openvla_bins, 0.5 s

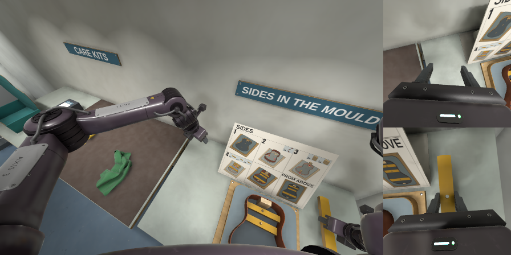R 556 387 559, 20 31 93, 90 32 -31, 33. L 39 44 656, 31 38 87, 71 52 -48, 70. Base. Camera 1563, 0 -68 -73

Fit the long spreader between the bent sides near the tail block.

98 132 78 127 94 91 0 128 128 128 128 128 128 162 128 128 128
